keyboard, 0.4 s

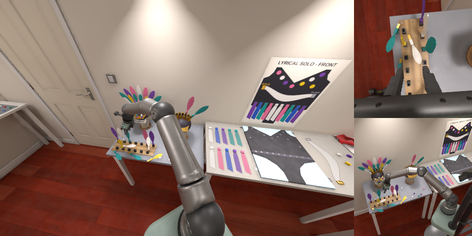R -376 654 623, -30 95 6, 17 -1 99, 36. Base. Head -27 40. Camera 876, 0 64 77, 100 0 0

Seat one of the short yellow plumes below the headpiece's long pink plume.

> a76 f43 s12 k1 q1 l2
